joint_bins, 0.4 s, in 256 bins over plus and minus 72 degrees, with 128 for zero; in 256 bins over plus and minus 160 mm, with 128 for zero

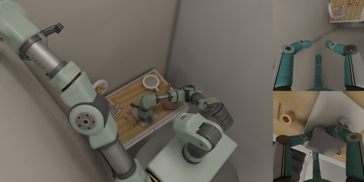R joints 35 33 -61 108 87 -119 -159, 393 -158 35, -1 0 -100, -16 -99 0, 52, tips 0 -26 142, 37 10 144, -36 10 144. L joints 142 -10 124 24 -65 -134 61, 586 154 771, 40 -20 -89, -89 -30 -34, 40, tips 0 28 147, 24 -14 146, -24 -14 147. Torso joints 494. Base. Camera 35 236 1265, 38 -35 -86, -69 -72 -2

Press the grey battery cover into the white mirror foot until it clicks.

128 128 128 129 128 128 129 66 128 128 128 128 128 128 128 128 128 128 128 128 129 128 128 128 72 128 128 128 128 128 128 128 128 128 128 128 128 128
